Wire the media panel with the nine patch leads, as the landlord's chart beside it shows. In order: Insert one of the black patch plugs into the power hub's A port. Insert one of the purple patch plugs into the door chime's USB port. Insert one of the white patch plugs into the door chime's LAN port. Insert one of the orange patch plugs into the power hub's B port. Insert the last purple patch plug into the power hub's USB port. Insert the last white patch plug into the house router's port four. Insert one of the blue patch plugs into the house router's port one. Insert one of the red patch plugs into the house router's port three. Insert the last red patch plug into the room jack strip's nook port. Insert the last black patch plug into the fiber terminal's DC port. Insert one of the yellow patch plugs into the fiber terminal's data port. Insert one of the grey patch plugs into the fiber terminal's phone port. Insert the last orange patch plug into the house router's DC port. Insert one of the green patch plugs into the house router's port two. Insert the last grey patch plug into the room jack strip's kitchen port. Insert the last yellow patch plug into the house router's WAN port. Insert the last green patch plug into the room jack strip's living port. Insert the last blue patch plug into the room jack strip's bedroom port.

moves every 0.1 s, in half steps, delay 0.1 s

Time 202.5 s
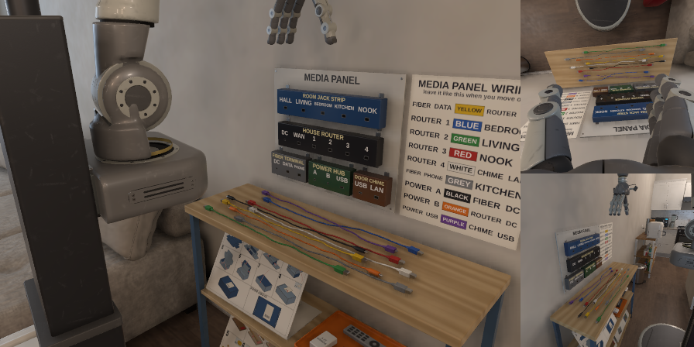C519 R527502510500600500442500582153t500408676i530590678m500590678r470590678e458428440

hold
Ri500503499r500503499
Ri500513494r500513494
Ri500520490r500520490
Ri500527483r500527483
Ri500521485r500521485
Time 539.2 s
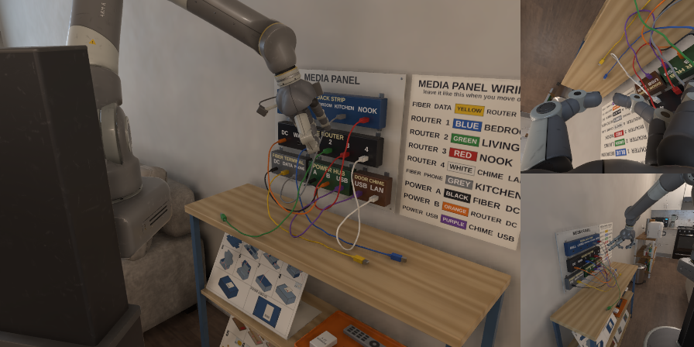C519 R534569496536593496521496598017t500479658i530625657m500519660r470625657e421462484

R522500479500536500500
R522500479501536502500
R521500477503536501500e521524526
R521500477502536499500e522522524
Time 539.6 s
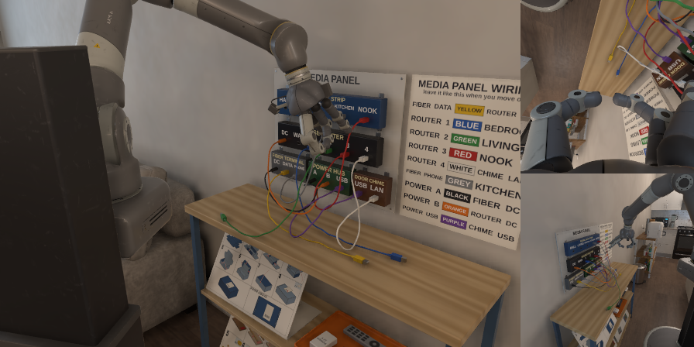C519 R539569492533593486548496588017t500479658i530625657m500519660r470625657e424469494

R519502478500534500500
R523514481500534500500
R526532484502534499500
R527564492502526499500
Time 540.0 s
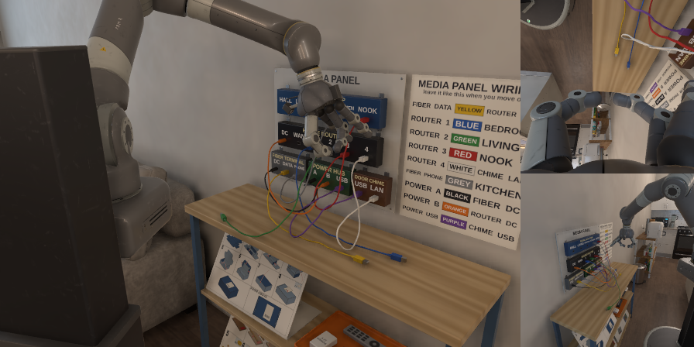C519 R544570487528594479570495571017t500479658i530625657m500519660r470625657e430476500

R524590501502514499500
R521602509500506500500e543548528
R518604514e542548525
R518604514
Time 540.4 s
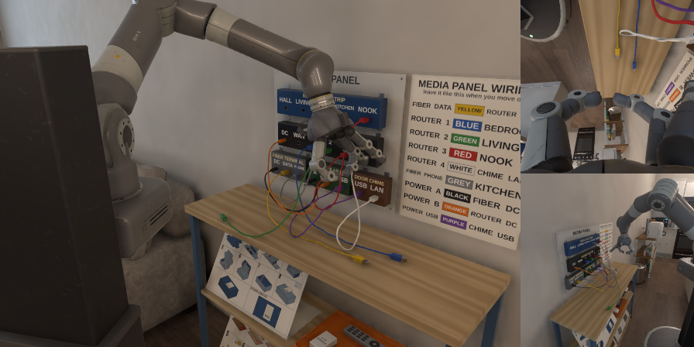C519 R549588486525594475579495561017t500479658i530625657m500519660r470625657e440487507

R518604514
R518602514
R518602514
R521602520e540560515
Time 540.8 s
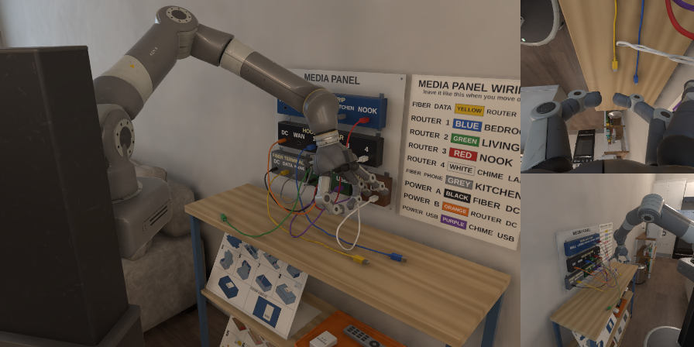C519 R553612489524594475580495560017t500479658i530625657m500519660r470625657e450500513

R521596522e538560511
R517568517e526544507
R508538510
R504516505
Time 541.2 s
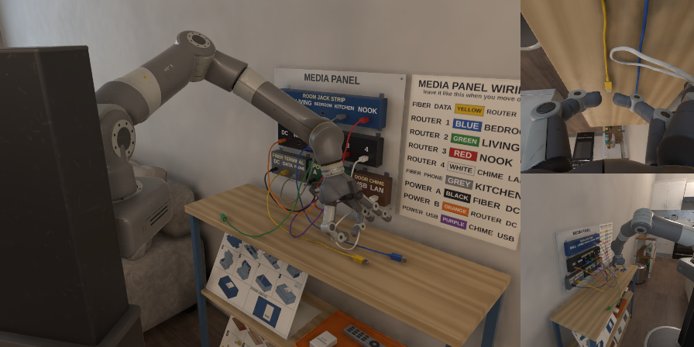C519 R558632493524594475580496560017t500479658i530625657m500519660r470625657e458513516

R501508504
hold
hold
hold
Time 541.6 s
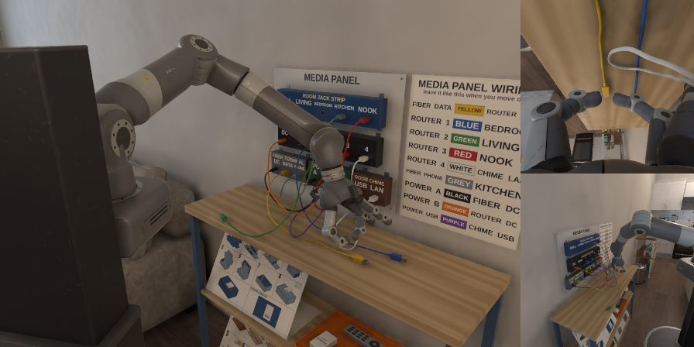C519 R558634494525594476579495561017t500479658i530625657m500519660r470625657e458515516

hold
R505518492500488500500
R509536486500476500500
R509546484500476500500
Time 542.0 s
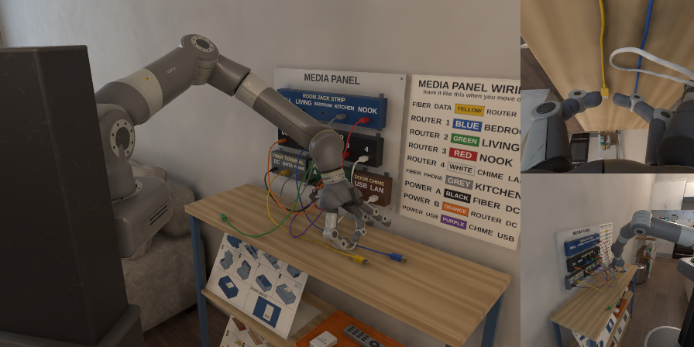C519 R559636493526594478575495566017t500479658i530625657m500519660r470625657e459515516

R506544489500482500500
R502532495500488500500
R501516497
hold
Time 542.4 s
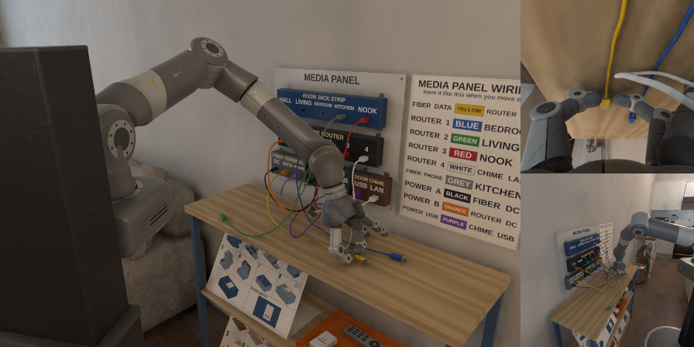C519 R560645491529594481567495574017t500479658i530625657m500519660r470625657e464517514

R500502500
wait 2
Rt500504500m500495500
hold
Rm500495500
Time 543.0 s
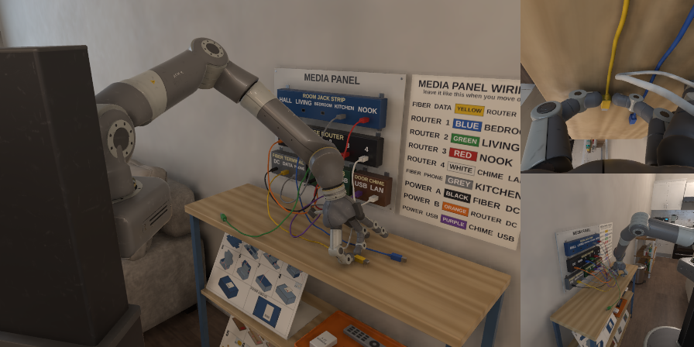C519 R560645491529594481567495574013t500481658i530625657m500517660r470625657e465517514

Rt500501499i500499501m500496498
Rt500507496i500494505m500486492r500497503
Rt500513492i500493506m500478486r500493506
R500496500t500513492i500492506m500478486r500492507
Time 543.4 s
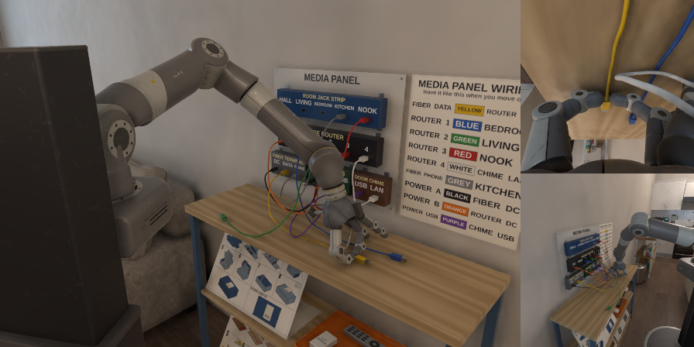C519 R560645491529594481567495574009t500482657i530622659m500514660r470623658e465517514

R497486499t500515491i500492506m500476484r500492506
R499478498t500516490i500492506m500476484r500492506
R500474500t500515491i500492505m500477486r500492506
R501476502t500512493i500492505m500482490r500492505
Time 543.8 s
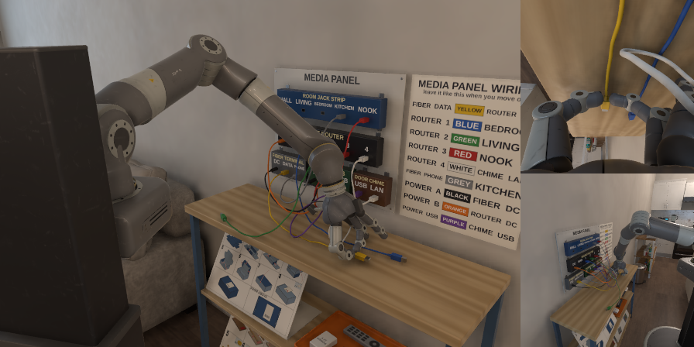C519 R560641491529594481567494574008t500482658i530614665m500513660r470613667e464515514

R500476500t500509495i500492505m500487494r500492505
R500480500i500492505
Ri500492505r500495503
Ri500491504
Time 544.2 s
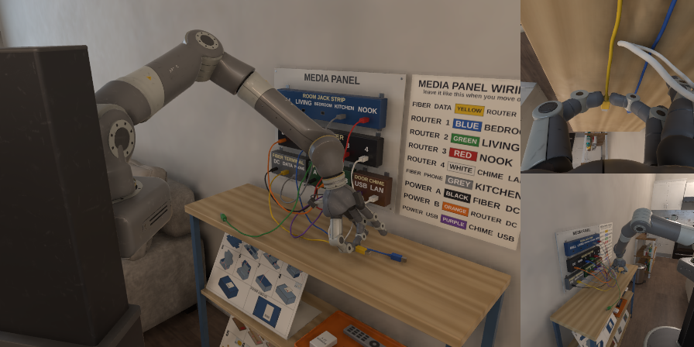C519 R560637491529594481567494574008t500482659i530604672m500513661r470605672e462512514

Ri500492504
hold
Ri500513493r500510493
Ri500515492r500514491
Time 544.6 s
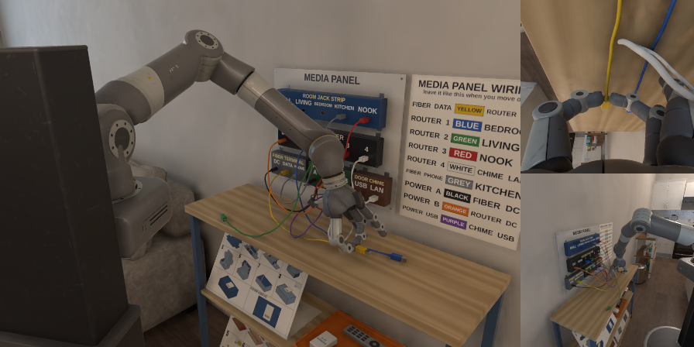C519 R560637491529594481567495574008t500482658i530596676m500513661r470602674e462512514

Ri500515491r500514490
Ri500514490r500513490
Ri500514490r500510491
Ri500511492r500509492
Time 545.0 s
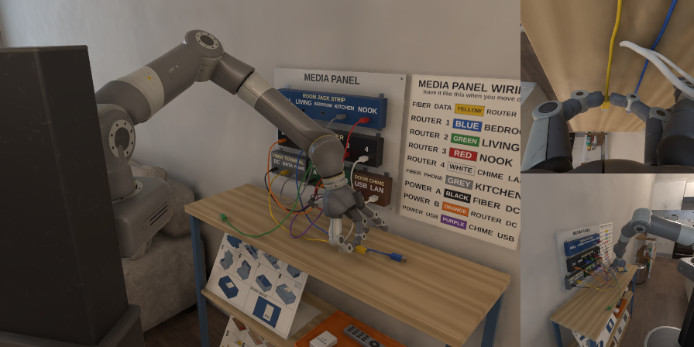C519 R560637491529594481567495574008t500482658i530616664m500513661r470619661e462512514

Ri500507494
hold
hold
hold
R474474478500498500500e489456487
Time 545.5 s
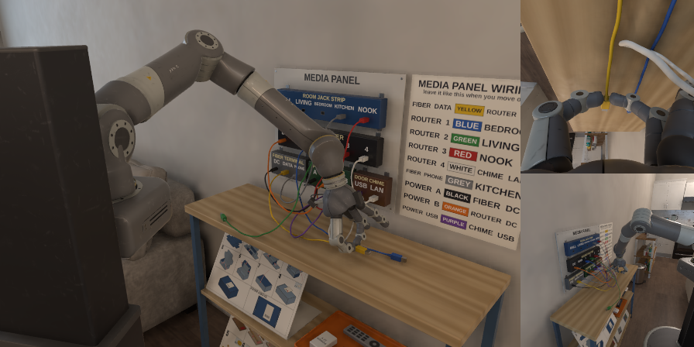C519 R560637491529594481567495574008t500482658i530623659m500513661r470626655e462512514

R446448454501494502500e475418475
R428448442503488503500
R422462442504484505500
R422462449503480507500
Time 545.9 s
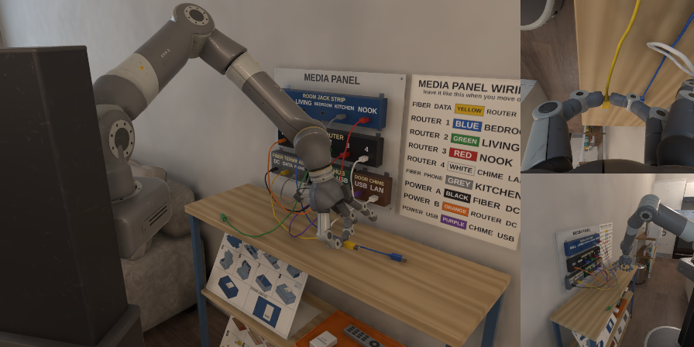C519 R548628481529594485562494579008t500482658i530623659m500513661r470626655e458498509

R424452459503476507500
R433436481503470507500e463408433
R446422506500466506500e445420440
R463416525500466504500e431436456
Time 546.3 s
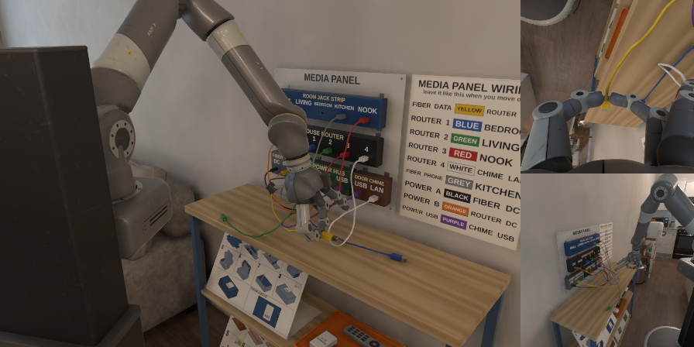C519 R533616475527596493544494590008t500482658i530623659m500513661r470626655e453476494

R472414539500466504500e428450463
R475418551500466504500
R476424559499466503500
R475432570498466501500
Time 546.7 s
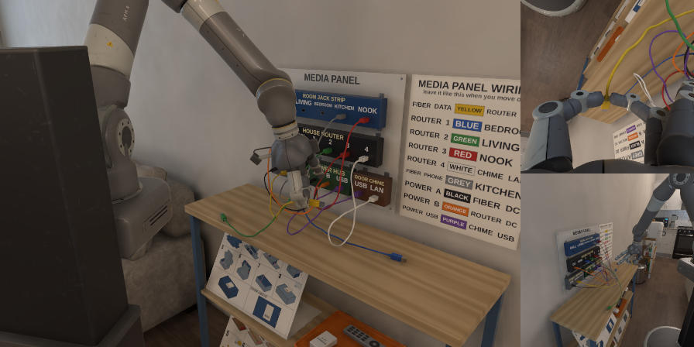C519 R525597484526597501519494598008t500482658i530623659m500514661r470626655e438463483

R473442579497466499500
R473452585497466499500
R473460590499466496500e468490484
R471464593499466496500e475490484
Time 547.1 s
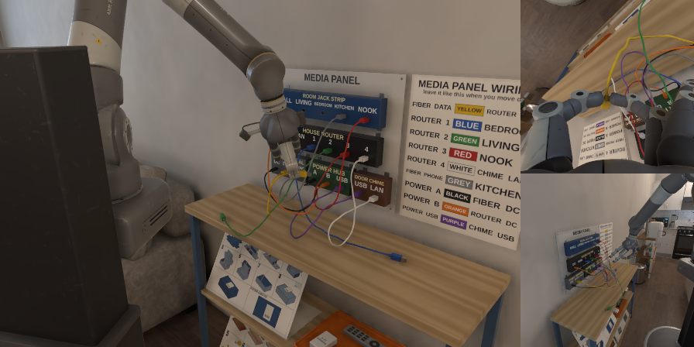C519 R519585501526596506492495600008t500482658i530623659m500514661r470626655e426458478

R471464593499466496500e477494492
R470464593501466497500e481496495
R471468593503466497500e488498496
R477476595503466497500e495504504
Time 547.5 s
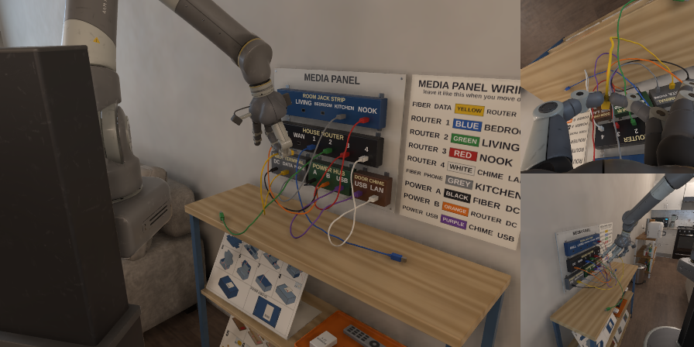C519 R512577522526596513466496594008t500482658i530623659m500514661r470626655e421457475

R480488598501466497500e503510518
R487504599502468495500e512518530
R496516600505470496500
R503528597505472496500
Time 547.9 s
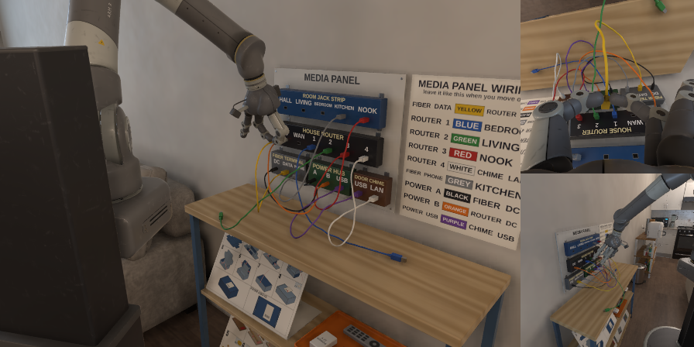C519 R508576544525595521444497583008t500482658i530623659m500514661r470626655e421459479

R510536593505474496500
R519540589505478496500
R531540585504482499500
R542538570504490499500
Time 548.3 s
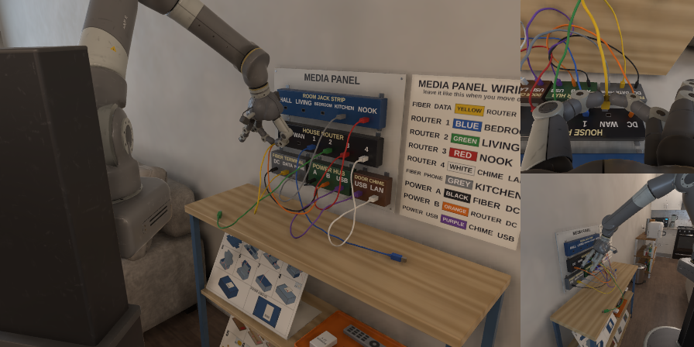C519 R511584565523594527429497571008t500482658i530623659m500514661r470626655e427468492

R545534551e545542538
R532520528
R517506511
R505500502
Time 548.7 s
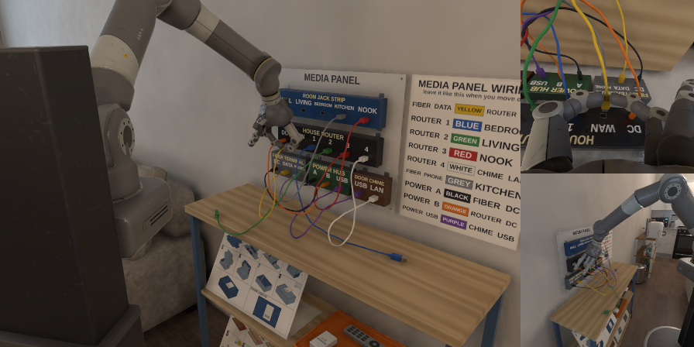C519 R518590575523593528427497569008t500482658i530623659m500514661r470626655e435477501

hold
R502500499
hold
R502500499
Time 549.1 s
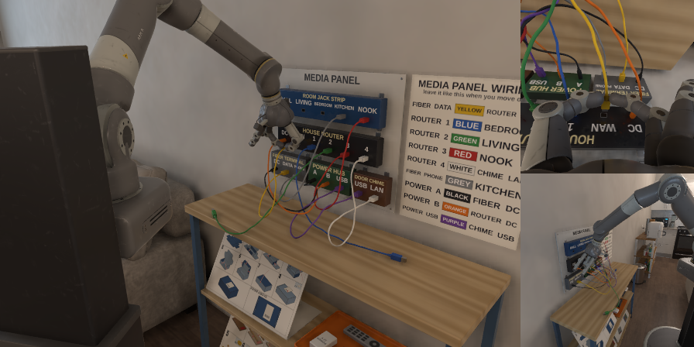C519 R519590575523593529427497569008t500482658i530623659m500514661r470626655e435478501

hold
hold
hold
R510494509499500503500
